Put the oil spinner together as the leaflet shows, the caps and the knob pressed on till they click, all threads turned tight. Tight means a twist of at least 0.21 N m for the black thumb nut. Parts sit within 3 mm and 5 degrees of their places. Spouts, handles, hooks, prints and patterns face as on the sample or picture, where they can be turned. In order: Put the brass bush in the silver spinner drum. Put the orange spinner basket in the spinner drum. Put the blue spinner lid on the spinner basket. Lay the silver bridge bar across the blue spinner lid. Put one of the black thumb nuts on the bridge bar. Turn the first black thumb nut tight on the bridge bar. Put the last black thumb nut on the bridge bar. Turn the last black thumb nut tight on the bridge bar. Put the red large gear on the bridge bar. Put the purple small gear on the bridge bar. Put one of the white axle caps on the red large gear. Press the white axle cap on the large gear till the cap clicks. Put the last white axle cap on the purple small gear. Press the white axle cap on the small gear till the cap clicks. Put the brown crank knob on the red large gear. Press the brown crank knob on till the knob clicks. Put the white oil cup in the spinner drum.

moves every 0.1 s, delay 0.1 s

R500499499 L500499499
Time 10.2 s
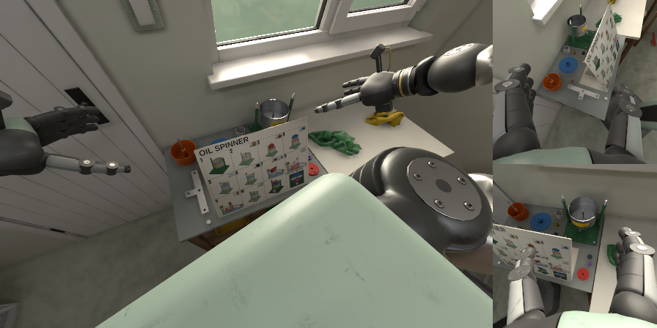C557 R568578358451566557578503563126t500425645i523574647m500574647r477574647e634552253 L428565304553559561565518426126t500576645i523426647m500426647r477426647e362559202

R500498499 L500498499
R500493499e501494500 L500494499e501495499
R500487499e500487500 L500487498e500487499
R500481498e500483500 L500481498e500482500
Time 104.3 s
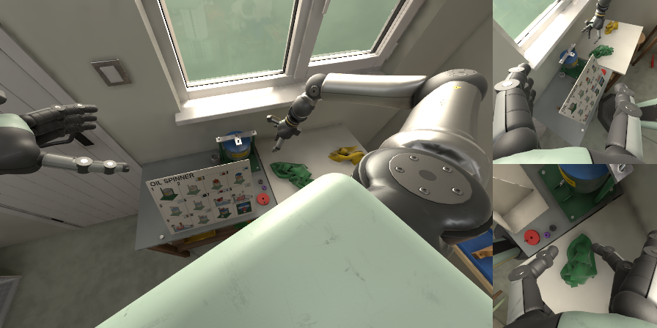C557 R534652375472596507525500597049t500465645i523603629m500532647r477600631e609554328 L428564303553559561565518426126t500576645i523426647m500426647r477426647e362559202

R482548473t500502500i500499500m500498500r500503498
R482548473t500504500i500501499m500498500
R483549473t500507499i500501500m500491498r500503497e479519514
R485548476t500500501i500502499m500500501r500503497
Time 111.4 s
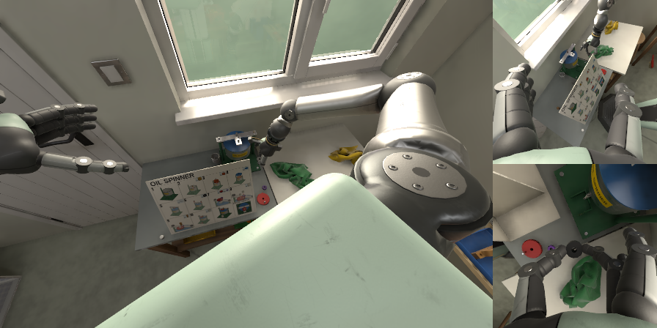C557 R517666367474596509503492600021t500479645i523579645m500517646r477579645e597561337 L428564303553559561565518426126t500576645i523426647m500426647r477426647e362559202

R498489505510464493500t500506498m500491497
R498489506510464493500t500507498i500501500m500489496r500501499
R498489506509464492500t500508497i500499500m500487495r500499500e490491508
R499488506509463492500t500509497m500486494
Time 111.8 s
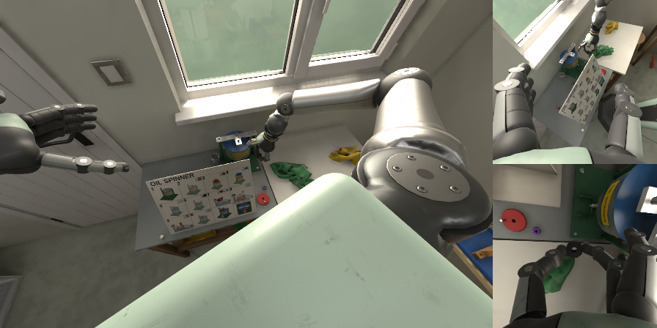C557 R516662370479597511451480585022t500479645i523580644m500518647r477579645e595559339 L428564303553559561565518426126t500576645i523426647m500426647r477426647e362558202

R499489507509464492500t500510497i500498501m500484494
R499490507508464492500
R499490508507464491500
R499491508507463491500
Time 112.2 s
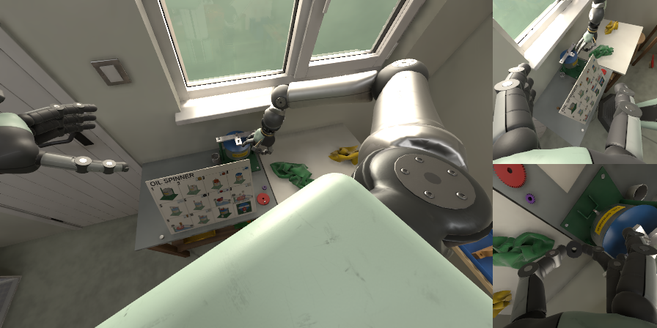C557 R516657373485598514413480544021t500479645i523578645m500517646r477578645e591556342 L428563303553559561565518426126t500576645i523426647m500426647r477426647e362558202

R499491509506462491500e488492507
R500493509505463490500e486491508
R499493511506463490500e487493507
R499494511505463490500e487494507
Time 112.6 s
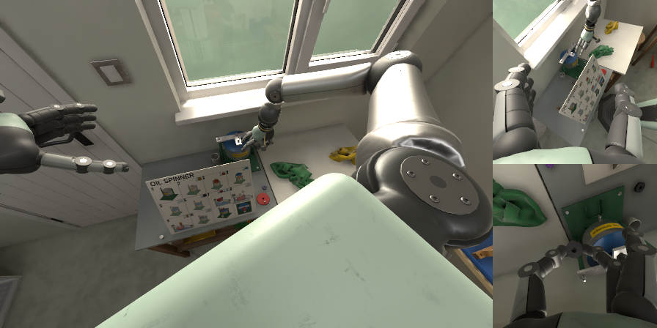C557 R516654378491598516401492489021t500479645i523578645m500517646r477578645e587552344 L428563303553559561565518426126t500576645i523426647m500426647r477426647e362558202

R499494510504463490500e487493507
R498494511504463490500e485493506
R498495511503463490500e484494507
R497496510503464489500e482494507
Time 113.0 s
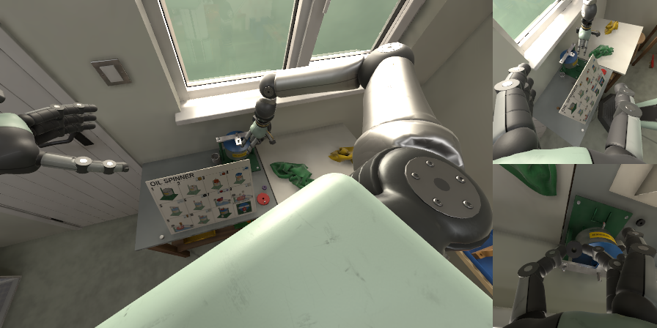C557 R515652383496598518422508438021t500479645i523578645m500517646r477578645e582550347 L428563303553559561565518426126t500576645i523426647m500426647r477426647e362558202

R496496510502464489500e481494507
R496496511502463489500e482494506
R496497511501463489500e480493506
R496497511501463489500e481492505
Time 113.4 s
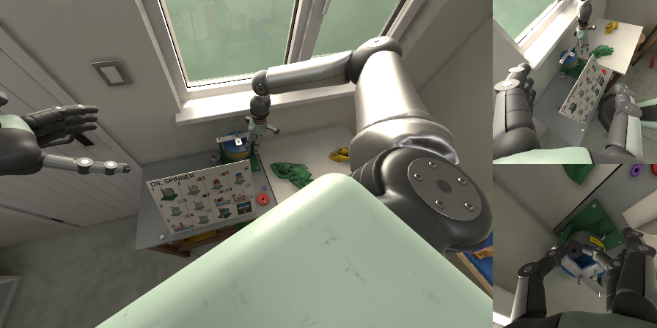C557 R513651388502598521475521405021t500479645i523578645m500517646r477578645e573547350 L428564303553559561565518426126t500576645i523426647m500426647r477426647e362559201

R495496511500463489500e480493505
R495497510499463488500e477492505
R495498510499464488500e480497504
R495498511499463488500e481503504
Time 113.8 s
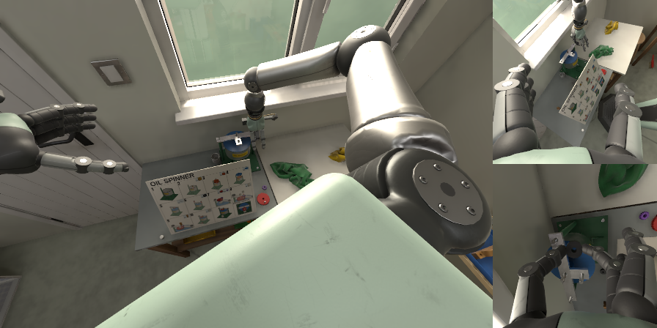C557 R511650393507597522525520405021t500479645i523578645m500517646r477578645e567544351 L428563303553559561565518426126t500576645i523426647m500426647r477426647e362558202

R495498510498464488500
R495499510498465488500
R496499509498468488500e482501502
R496498507498473490500e485505502
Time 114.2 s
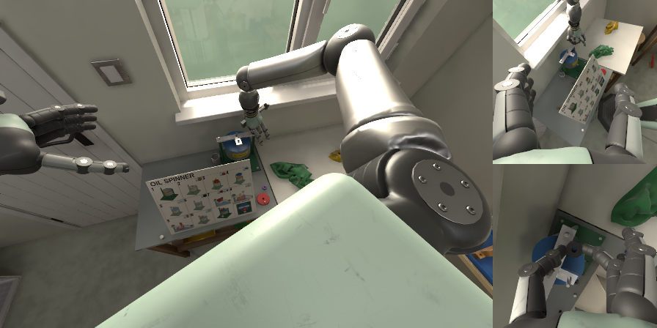C557 R509650398512596525573509432021t500479645i523578645m500517646r477578645e559543352 L428564303553559561565518426126t500576645i523426647m500426647r477426647e362558201

R497499504498481493500
R499499502499491497500
Rt500507498m500489497r500499501
Rt500504499m500494498
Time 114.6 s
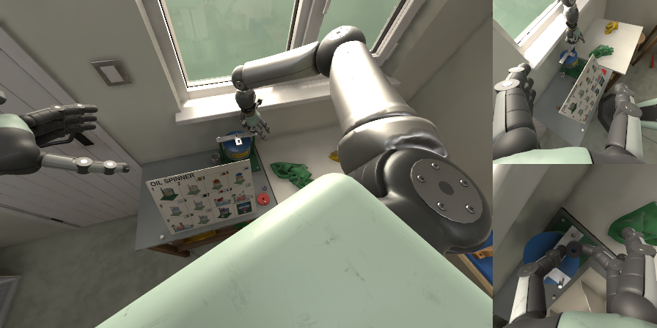C557 R508650400514596526587500450021t500479645i523578645m500517646r477578645e555544353 L428564303553559561565518426126t500576645i523426647m500426647r477426647e363559201

Ri500503499r500502499
Ri500504498r500504498
Ri500505498r500505497
R501499500
R502499503
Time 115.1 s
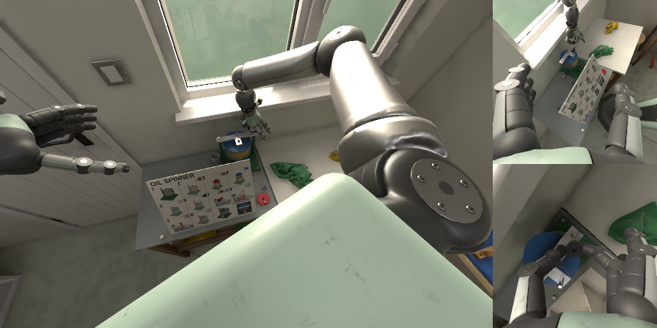C557 R508650400514596526587500450022t500478645i523582643m500518647r477582643e555544353 L428564303553559561565518426126t500576645i523426647m500426647r477426647e363559201

R503500504500499500500i500501499r500502499
R503500504i500502499
R503500504
R503500504
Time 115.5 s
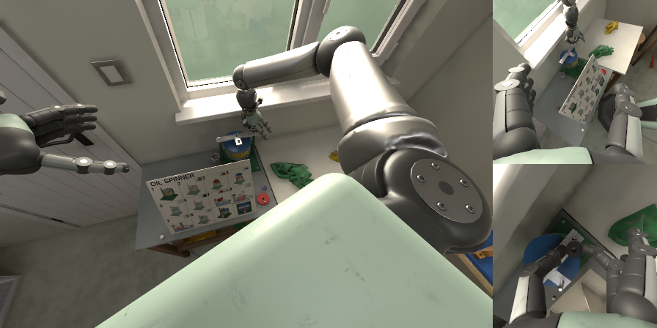C557 R509650402514596526587500451022t500478645i523584643m500518647r477584642e555545353 L428564303553559561565518426126t500576645i523426647m500426647r477426647e363559201

R503500503
R502500502i500501499
R502501502
R501503501
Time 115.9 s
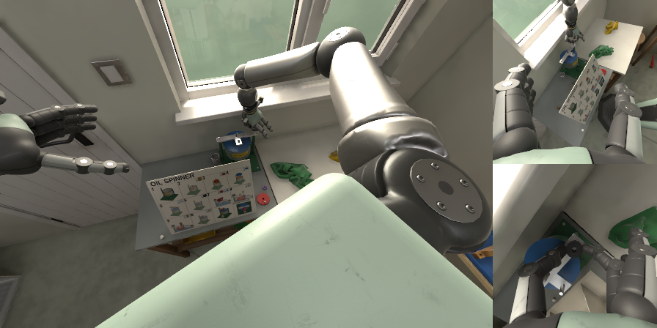C557 R510651404514596526587500451022t500478645i523586642m500518647r477584642e555545353 L428564303553559561565518426126t500576645i523426647m500426647r477426647e363559201

R501504499i500499500
R501504498
R501504499
R500505499
